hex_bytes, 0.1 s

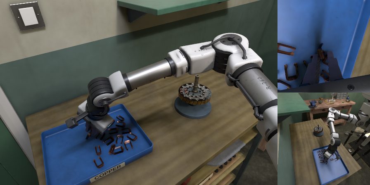R -193 480 447, -36 91 22, -77 -42 48, 17. Base. Camera 522, -3 58 81, 100 5 0

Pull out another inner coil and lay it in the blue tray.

7E87FB7B1800800800CDA800800800
